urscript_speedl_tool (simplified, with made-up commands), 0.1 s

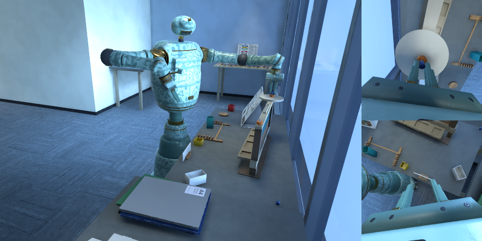R -15 363 1324, 45 88 13, 26 1 -97, 46. L 646 390 1665, 0 100 0, -90 0 43, 15. Base. Camera 744, 1 35 94, 100 -2 0

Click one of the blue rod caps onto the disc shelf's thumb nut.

right: speedl(in_tool([0.000, 0.000, 0.000, 0.00, 0.00, 0.00]), a=5)
right: rq_move(148)
left: speedl(in_tool([0.002, -0.004, 0.016, 0.00, 0.00, 0.00]), a=5)
left: rq_move(255)
set_base([0.000, 0.000, 0.00])
